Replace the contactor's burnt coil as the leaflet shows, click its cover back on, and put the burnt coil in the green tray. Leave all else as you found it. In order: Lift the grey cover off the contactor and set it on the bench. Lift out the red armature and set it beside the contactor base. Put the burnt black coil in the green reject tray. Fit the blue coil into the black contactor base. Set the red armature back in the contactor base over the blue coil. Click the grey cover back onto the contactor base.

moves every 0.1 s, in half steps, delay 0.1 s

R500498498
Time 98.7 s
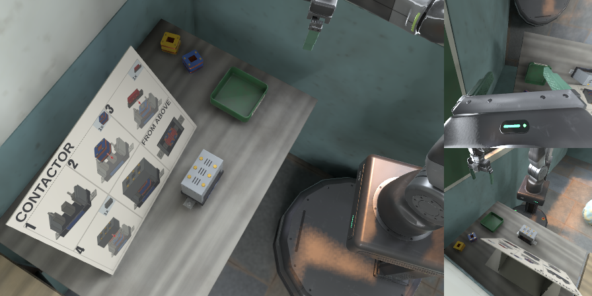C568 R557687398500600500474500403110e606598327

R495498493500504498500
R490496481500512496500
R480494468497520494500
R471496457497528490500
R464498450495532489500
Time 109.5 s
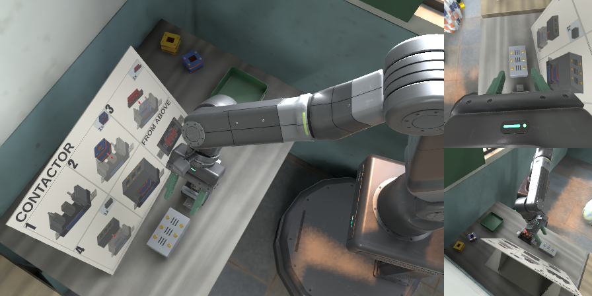C568 R486720304468577445413499549057e568610315

R554496592
R543506573
R530510551
R515508524
hold
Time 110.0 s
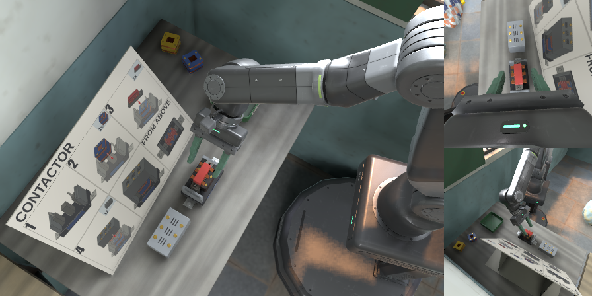C568 R497721324469578445413500550057e574608324

R502500500502500500500
hold
R502500498500500500491
R499518492
R494536485502500498500
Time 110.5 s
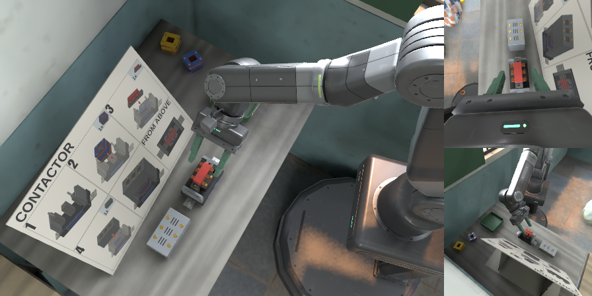C568 R497721324469578446413500549057e574608325

R494540485
R494532487
R499516492
hold
R502498500
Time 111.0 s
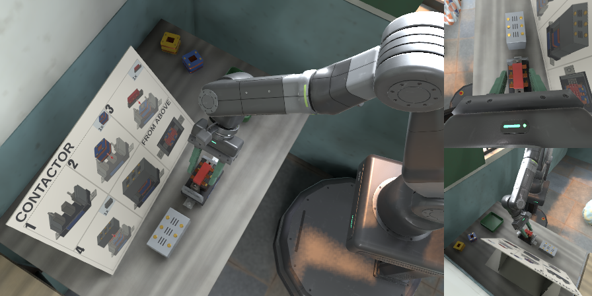C568 R495729321470579446413500549048e568612325

R500498500500500500485
hold
hold
hold
hold
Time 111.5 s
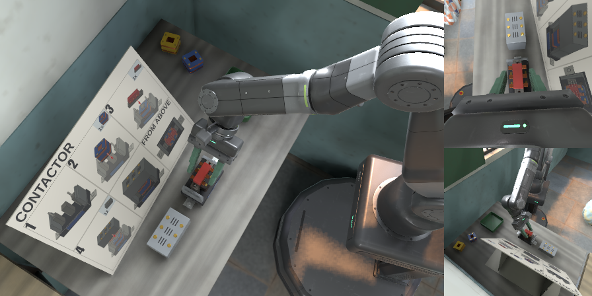C568 R495729321470579446413500549040e568612325

hold
hold
R502500500500500502492
hold
hold
R502478500
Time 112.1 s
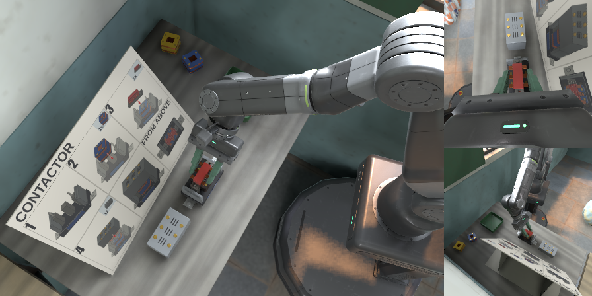C568 R495729321469579447413500549038e568612325

R504458500
R517450492
R534460482
R558486467
R577520456
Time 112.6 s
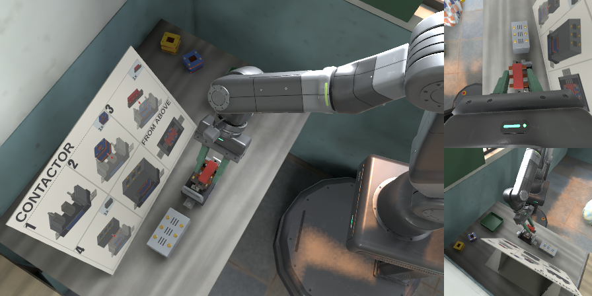C568 R502721317469579447413499550038e578606321

R575554458
R561572468
R536570481
R517554492
R508530497
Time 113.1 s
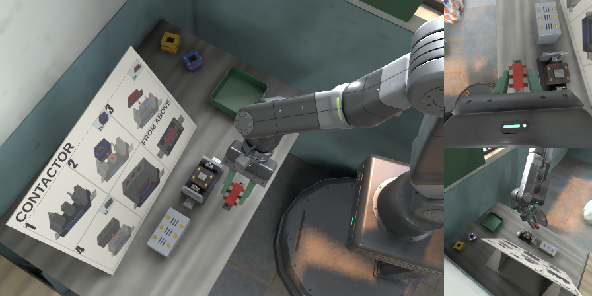C568 R514735310469579446413500549038e576607321

hold
R502498500
hold
hold
hold
R502512500
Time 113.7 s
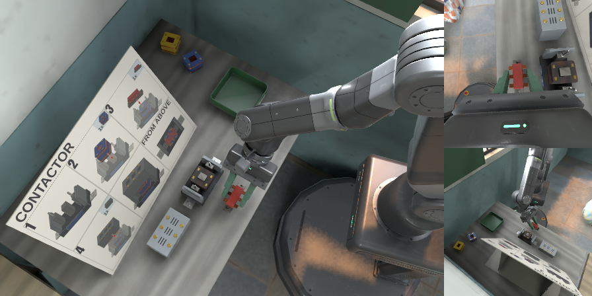C568 R515738310469579446413500549038e572609322

R500526500498500500500
R500528500
R500518500
R502508500
hold
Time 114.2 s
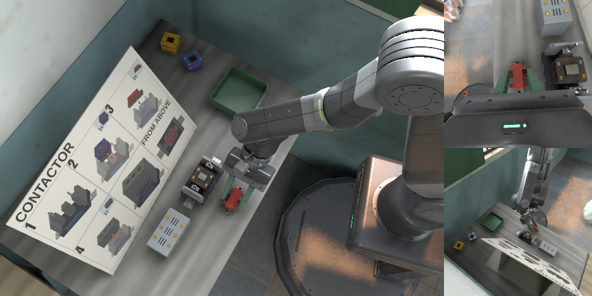C568 R514743309469578446413500549038e567612323

R502500500500500500500
hold
R502498500
hold
hold
hold
R502498500500500500518
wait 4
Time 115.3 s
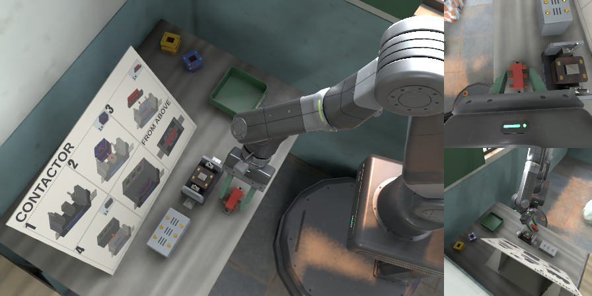C568 R514743309469578446413500549056e568612323

hold
R502476500500500500508
R502450502
R502424518
R500410536
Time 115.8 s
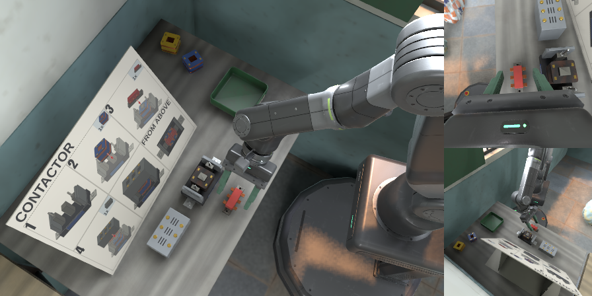C568 R515736310470578446413500549064e572609322

R487416560498500502500
R469438572
R441474564
R426504539
R435524512498500500500
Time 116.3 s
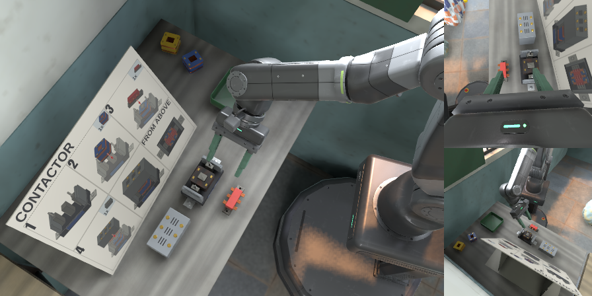C568 R504722326469578445413500549064e577607326

R457530495
R481520492
hold
R502498498
hold
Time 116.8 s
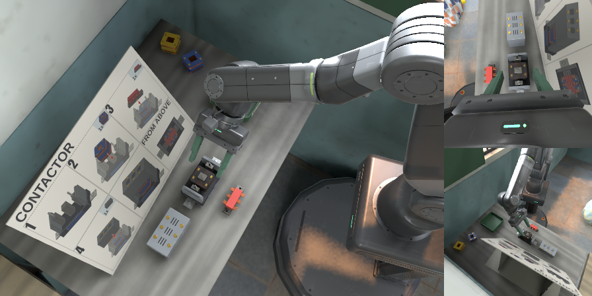C568 R498726325469577445413500549064e571610327

hold
hold
hold
R502500498
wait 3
R499514494500500500491
R495532489
R492548483
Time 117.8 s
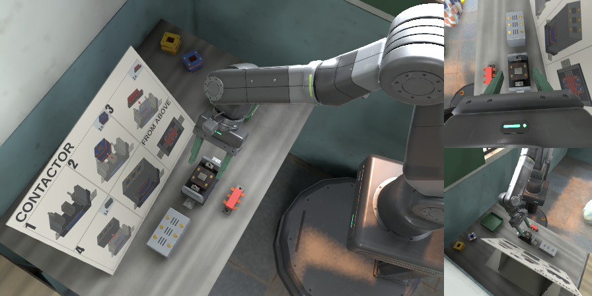C568 R497730324469577445413500549064e568612327

R492552481
R494544483
R497530488
R499512494
hold
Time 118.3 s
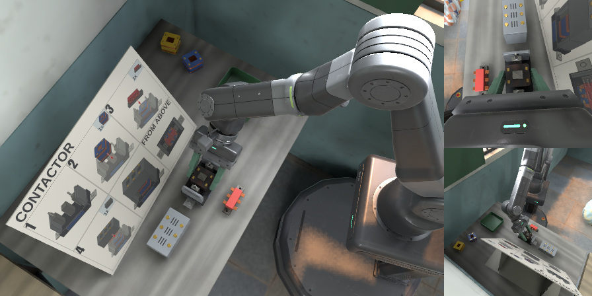C568 R495739320469577444413500549055e561617328

hold
R502500500500500500485
hold
hold
hold
hold
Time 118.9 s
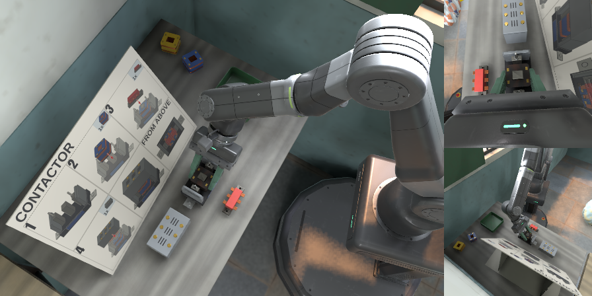C568 R495740320469577444413501549046e561617328

hold
R500498500500500502492
hold
R502498500
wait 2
R502476500
R502454500
R502434500
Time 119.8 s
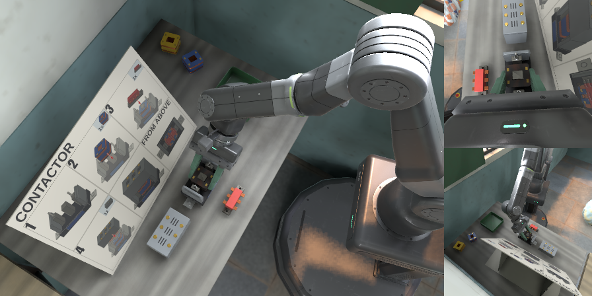C568 R495738321468577445413500549046e562616328

R502428502500502500500
R506440519500510500500
R515460538500520500500
R524476562500528500500
R530484577500534500500
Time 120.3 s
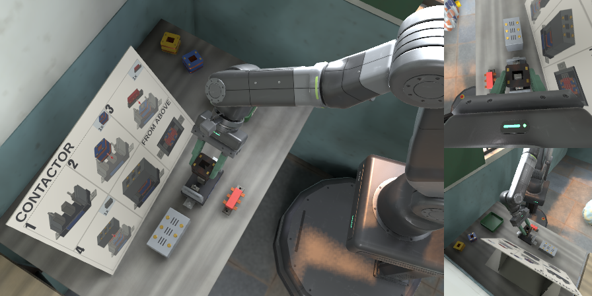C568 R496723325464577447417500556046e573609326

R533490587500538500500
R533494589500538500500
R533498589500538500500
R535502588500538500500
R535502588502536500500
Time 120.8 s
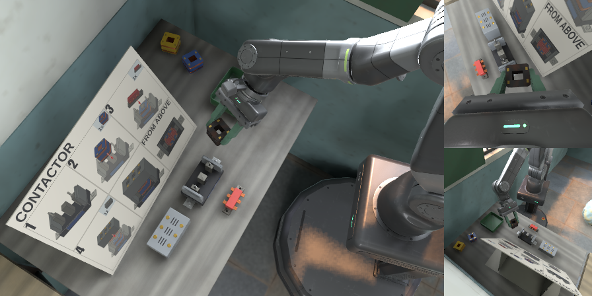C568 R505721349448577463443500582046e584605332

R535506588502536500500
R535510586502538500500
R535516586500538500500
R534522582500536500500
R531526575500534500500
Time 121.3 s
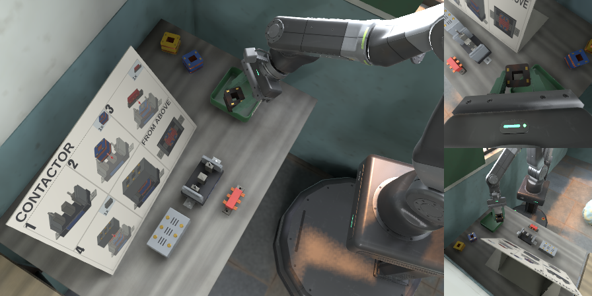C568 R514724371439577481470500596046e588605338

R523528554502528500500
R514528531502520500500
R505518511
R502504502500504500500
hold
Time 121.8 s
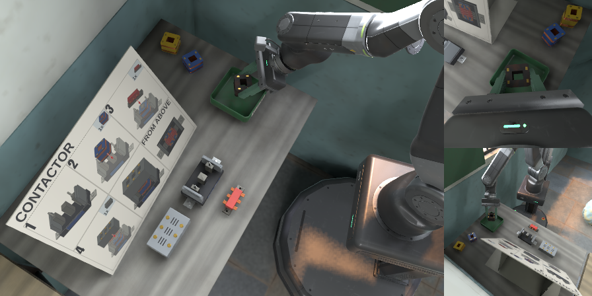C568 R518731383437577495492500600046e587607344

hold
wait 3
R501498496
hold
hold
hold
